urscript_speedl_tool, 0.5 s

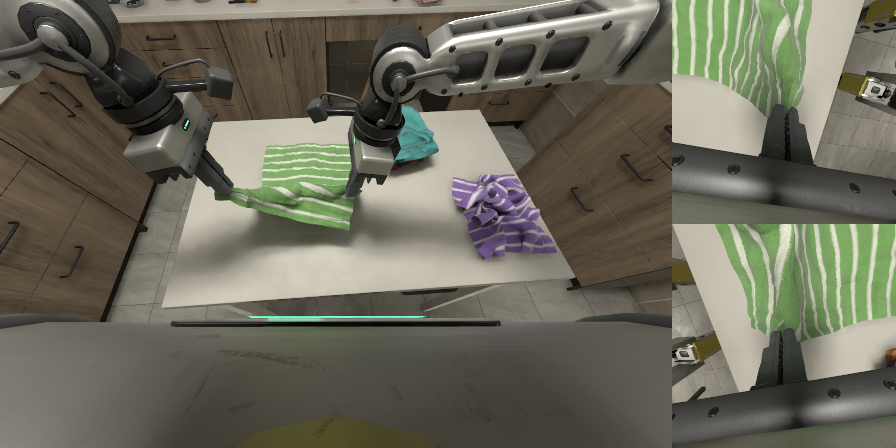R 32 344 261, -19 98 -7, -6 6 100, 2. L -182 290 224, 20 98 -5, 6 -6 -100, 2. Base. Head 0 62. Camera 1333, 0 88 47, 100 0 0

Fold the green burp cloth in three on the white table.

speedl(in_tool([-0.011, -0.082, 0.057, 0.32, -0.02, 0.05]), a=5) # right
rq_move(255) # right
speedl(in_tool([-0.015, 0.097, 0.072, -0.32, -0.02, -0.06]), a=5) # left
rq_move(255) # left
set_base([0.000, 0.000, 0.000])
set_head([0.00, 0.00])
